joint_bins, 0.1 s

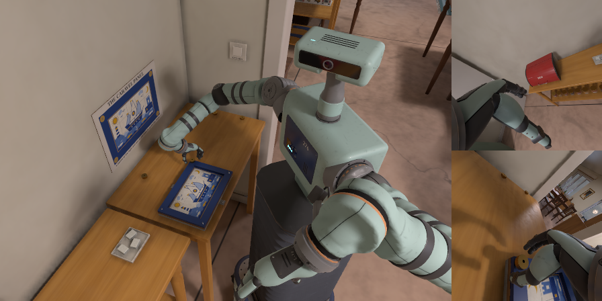R joints 31 60 -47 85 127 -140 -114, 332 -417 48, 0 0 -100, -97 -26 0, 50, tips 13 8 104, 17 70 105, 3 71 105. L joints -12 114 54 95 141 -106 55, 378 415 575, 0 0 -100, -100 0 0, 81, tips 13 10 103, 18 -89 104, 3 -90 105. Torso joints 332. Base. Camera 511 601 1092, -23 -68 -70, -95 31 0

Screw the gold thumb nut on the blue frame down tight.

128 127 128 127 127 128 128 129 129 131 128 128 126 128 128 126 128 128 128 128 128 128 128 128 255 128 128 128 128 128 128 128 128 128 128 128 128 128
